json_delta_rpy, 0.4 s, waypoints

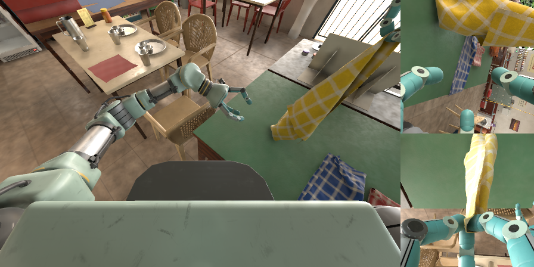R 425 -413 1260, 24 4 -97, -18 98 0, 0, tips 0 -9 143, 6 3 143, -7 4 143. L 442 -163 996, -31 -86 -41, 43 -51 75, 63, tips 0 40 147, 34 -20 147, -34 -20 147. Base. Head 0 58. Camera 93 -2 1390, 53 0 -85, 0 -100 0

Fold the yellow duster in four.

{"right": {"position": {"x": 20.0, "y": 20.0, "z": 0.0}, "rotation": {"roll": 0.0, "pitch": 0.1, "yaw": 0.6}, "grip": 0.19, "thumb": {"thumb_x": 0.0, "thumb_y": 23.2, "thumb_z": -16.2}, "index": {"index_x": -29.4, "index_y": -16.2, "index_z": -27.5}, "middle": {"middle_x": 29.3, "middle_y": -16.0, "middle_z": -26.6}}, "left": {"position": {"x": 6.0, "y": 18.0, "z": -2.0}, "rotation": {"roll": -0.4, "pitch": 0.0, "yaw": 3.0}, "grip": 0.45, "thumb": {"thumb_x": 0.0, "thumb_y": 0.2, "thumb_z": 0.0}, "index": {"index_x": -0.4, "index_y": 0.7, "index_z": 0.0}, "middle": {"middle_x": 0.7, "middle_y": 0.6, "middle_z": 0.0}}, "base": {"forward": 1.3, "left": 3.5, "turn_left": -2.3}, "head": {"pan": -0.2, "tilt": -0.1}}
